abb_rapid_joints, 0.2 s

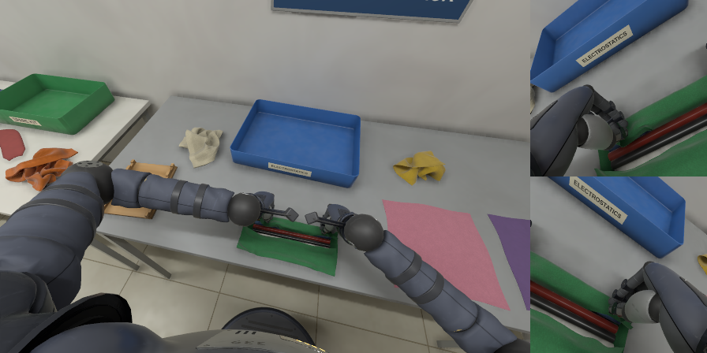R joints 16 35 -48 122 11 -81 62, 426 -117 29, -7 13 -99, 100 -4 -7, 0, tips 15 41 126, 22 51 126, 4 47 126, -12 47 122, -28 49 109. L joints 60 36 -98 118 22 -73 95, 432 57 29, -8 -11 -99, -100 4 7, 0, tips 15 -42 124, 21 -53 126, 4 -53 125, -13 -49 122, -28 -51 109. Torso joints 787. Base. Head 10 52. Camera 124 13 641, 60 11 -79, 17 -98 0
T_ROB_R: MoveAbsJ [16.0,35.3,-47.9,122.3,11.2,-80.7,61.5], vmax, fine, tool0;
T_ROB_R: g_MoveTo 0.0;
T_ROB_R: Set_thumb [14.9,41.0,125.7];
T_ROB_R: Set_index [21.5,50.9,125.6];
T_ROB_R: Set_middle [3.6,47.3,125.6];
T_ROB_R: Set_ring [-12.5,47.3,122.0];
T_ROB_R: Set_little [-27.8,48.9,109.3];
T_ROB_L: MoveAbsJ [59.6,35.6,-97.9,117.6,22.0,-73.4,94.9], vmax, fine, tool0;
T_ROB_L: g_MoveTo 0.0;
T_ROB_L: Set_thumb [14.9,-41.5,124.4];
T_ROB_L: Set_index [20.8,-53.4,125.7];
T_ROB_L: Set_middle [3.9,-53.4,125.4];
T_ROB_L: Set_ring [-12.8,-49.0,121.7];
T_ROB_L: Set_little [-28.1,-50.9,109.2];
Set_torso [786.7];
Set_base [0.0,0.0,0.0];
Set_head [10.0,52.1];

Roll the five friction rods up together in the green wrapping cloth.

T_ROB_R: MoveAbsJ [16.0,35.3,-47.9,122.2,11.2,-80.7,61.5], vmax, fine, tool0;
T_ROB_R: Set_thumb [16.4,57.0,119.2];
T_ROB_R: Set_index [20.4,43.0,122.6];
T_ROB_R: Set_middle [4.6,43.2,123.1];
T_ROB_R: Set_ring [-12.5,48.1,122.0];
T_ROB_R: Set_little [-27.7,48.8,109.3];
T_ROB_L: Set_thumb [15.0,-45.7,124.6];
T_ROB_L: Set_index [20.8,-48.1,124.9];
T_ROB_L: Set_middle [3.9,-48.2,125.4];
T_ROB_L: Set_ring [-12.8,-47.4,121.6];
T_ROB_L: Set_little [-28.0,-49.4,109.2];
Set_base [0.1,0.0,0.0];
Set_head [10.1,52.1];
